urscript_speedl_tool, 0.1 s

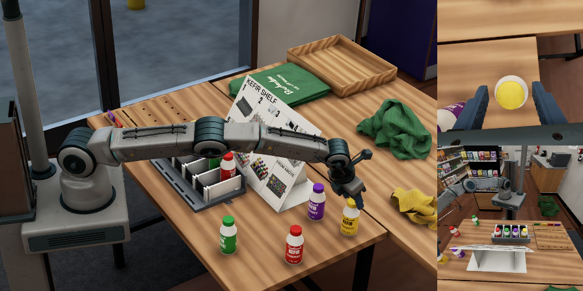R 399 1321 1588, 34 91 21, 52 0 -85, 52. Base. Camera 1438, 0 58 82, 100 0 0

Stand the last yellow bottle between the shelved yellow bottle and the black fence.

speedl(in_tool([-0.006, 0.004, 0.016, 0.00, 0.00, 0.00]), a=5)
rq_move(135)
set_base([0.000, 0.000, 0.00])
